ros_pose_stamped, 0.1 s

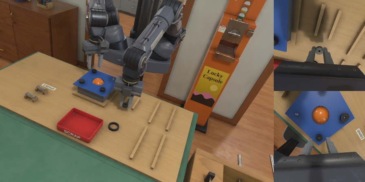R 460 -142 117, 1 0 -100, 67 -74 0, 42. L 612 53 62, 0 0 -100, 0 100 0, 24. Base. Camera 1283 116 634, -81 -3 -59, -17 97 18
right_pose: {position: {x: 0.4600, y: -0.1423, z: 0.1173}, orientation: {x: 0.933, y: 0.361, z: 0.002, w: 0.001}}
right_gripper: {position: 0.0416}
left_pose: {position: {x: 0.6122, y: 0.0534, z: 0.0619}, orientation: {x: 0.001, y: 1.000, z: 0.000, w: 0.000}}
left_gripper: {position: 0.0237}
base: {forward: 0.0000, left: 0.0000, turn_left: 0.000}

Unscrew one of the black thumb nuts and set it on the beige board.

right_pose: {position: {x: 0.4597, y: -0.1425, z: 0.1175}, orientation: {x: 0.932, y: 0.362, z: 0.003, w: 0.001}}
left_pose: {position: {x: 0.6130, y: 0.0539, z: 0.0341}, orientation: {x: 0.010, y: 1.000, z: 0.000, w: 0.000}}
left_gripper: {position: 0.0001}
